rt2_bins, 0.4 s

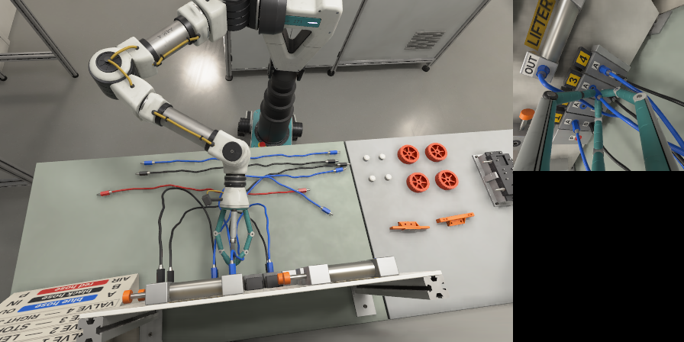R 745 -144 116, 93 5 -37, -37 -2 -93, 7, tips 0 -12 197, 9 5 198, -7 4 197. Base. Camera 797 -125 904, -38 3 -93, -6 100 6

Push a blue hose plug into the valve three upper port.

0 136 129 129 128 128 128 169 128 128 128 128 128 128 128 128 128 128 128 128
